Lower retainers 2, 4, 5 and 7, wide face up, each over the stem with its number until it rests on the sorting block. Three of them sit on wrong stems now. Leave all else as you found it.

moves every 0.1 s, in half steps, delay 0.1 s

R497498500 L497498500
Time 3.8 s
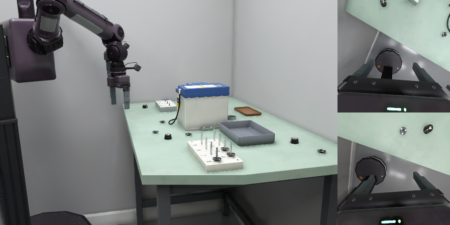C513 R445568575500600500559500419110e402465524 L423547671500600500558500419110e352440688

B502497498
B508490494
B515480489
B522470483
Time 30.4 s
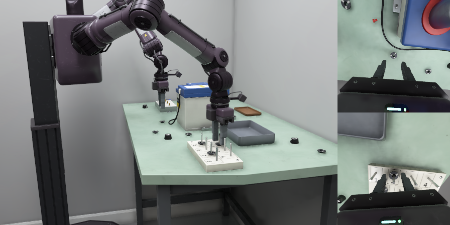C513 R541590522500600500540500408041e480479501 L487583629499600500522501403042e442454658

R494436501 L494540501
R497430500 L496526502
R497432500 L497512500
R497440500 L497504500
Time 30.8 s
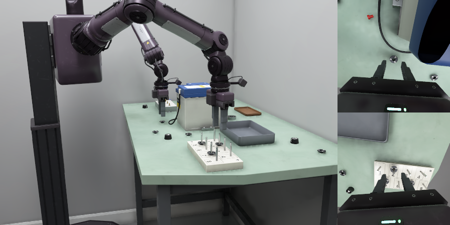C513 R541576522500600500540500408041e476474499 L486592629499600500522501403042e447462659

R497454500
R497470500
R496486502
hold
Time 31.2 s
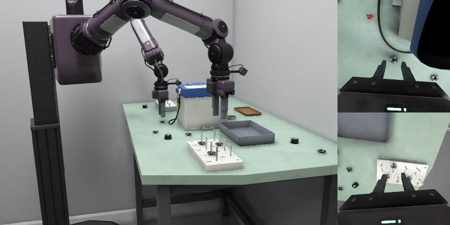C513 R541568522500600500540500408041e474471498 L486592629500600500522500403042e447463659

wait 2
R497496500
L496498502
R497496500 L493498502
hold
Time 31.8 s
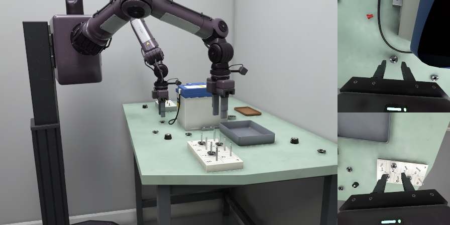C513 R541568522500600500540500408041e474471499 L486592629500600500522501403042e447463659

hold
L499498502
hold
L499506502
L500518500e511524506
L500526500
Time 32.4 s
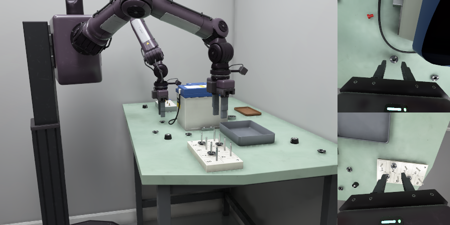C513 R541567522500600500540500408041e474470499 L486592629500600500522501403042e447463659

L499528502
L497524500
L496518499
L497510500
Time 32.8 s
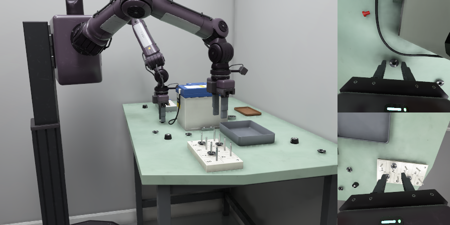C513 R541567522500600500540500408041e474471499 L487598629499600501522501403042e449468660

hold
hold
L497498500500500500478
hold
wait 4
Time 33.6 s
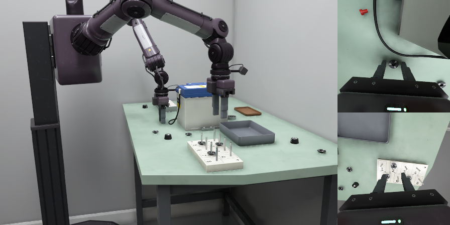C513 R541567522500600500540500408041e474471499 L486600629499600501522501403042e450470659

hold
hold
hold
hold
L497488500
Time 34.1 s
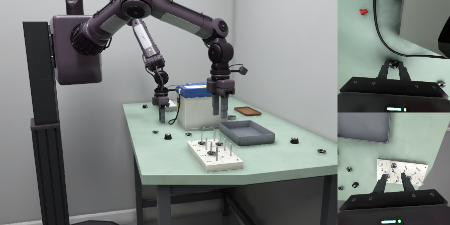C513 R541567522500600500540500408041e474471499 L486600629499600501522501403027e450470659

L497472500498500499490
L493454500
L488440496
L478424489502492501500
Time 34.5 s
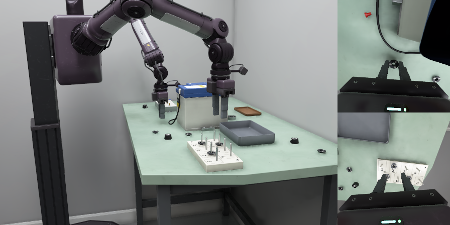C513 R541567522500600500540500408041e474471499 L486592628500600500522500402027e448465661

L468414483502486501500
L464418481500484500500
L466432485500482500500
L474452488499482502500
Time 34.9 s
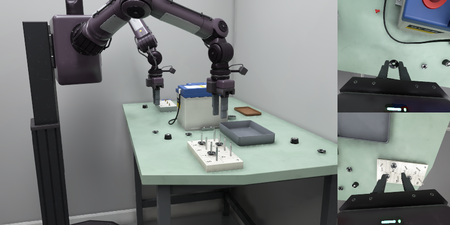C513 R540567522500600500540500408041e474471499 L480575624500600500532500405026e440453663

L483470492499484502500
L490486497
hold
hold
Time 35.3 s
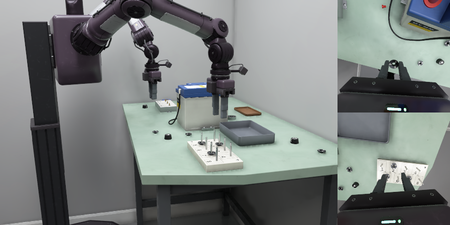C513 R541567522500600500540500408041e474471499 L477569623499600500541500409026e436449665

hold
L497498500 B500498497
B501492490
L498498499501498498500 B503484480
B504475470
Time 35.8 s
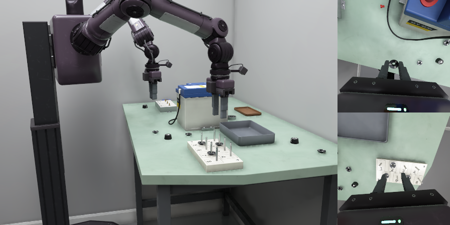C513 R540567519500600500539500408041e474471496 L477569621500600500539500408026e437449664

B504467461
B504460453
B505455446
L496498499 B505451441
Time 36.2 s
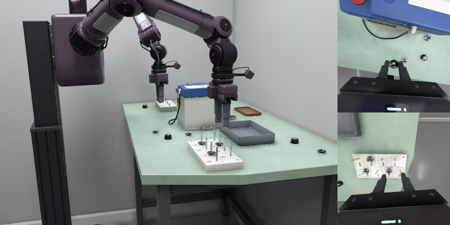C513 R538567489499600500528500404041e469471475 L487569598500600500529500404026e452449645

B505449437
B505448436
B506448436
B506449439
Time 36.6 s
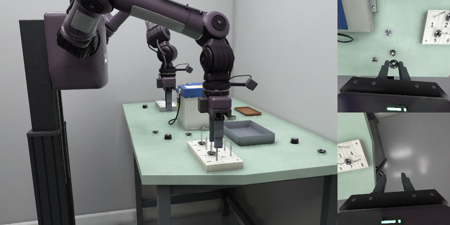C513 R525568442500600500509500400041e454471441 L497569558500600501510501401026e471449611

B505452442
B504456447
B504462453
B504469462
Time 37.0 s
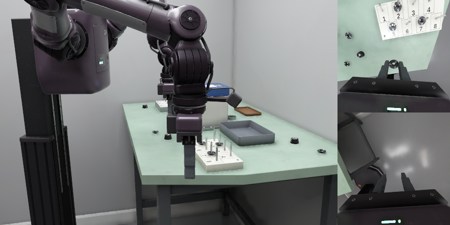C513 R505568400500600501491501400041e436471412 L498569519500600501492501400026e482449577

B503477471
B502485481
B501493492
hold
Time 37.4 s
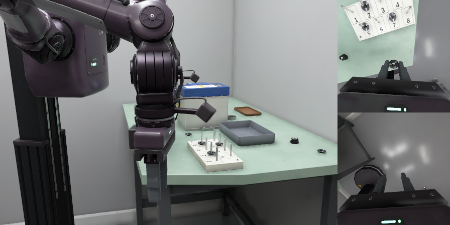C513 R492568380500600501481501402041e424471399 L496569500500600501483501401026e486449559

hold
hold
hold
hold
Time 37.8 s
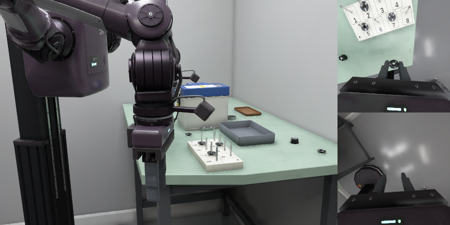C513 R492567381500600500481500402041e424471398 L496569500500600500483500401026e486449558

hold
hold
hold
hold
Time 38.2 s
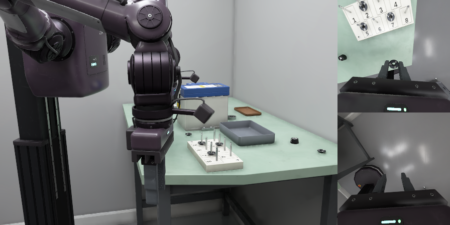C513 R492568380500600501481501402041e424471398 L496569499500600501483501401026e486449557

L509498502500492500500
L526498499500486500500
L544496498500484500500
L560494500500482500500
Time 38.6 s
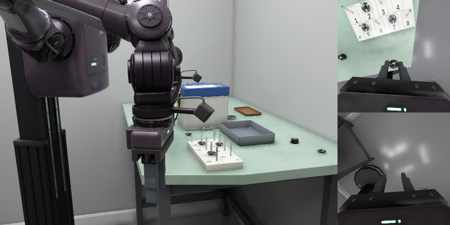C513 R492567380500600500481500402041e424471398 L499569499500600500488501401026e487450558

L577494497498482499500
L588496495498484499500
L592498496500484500500
L594502495500484500500
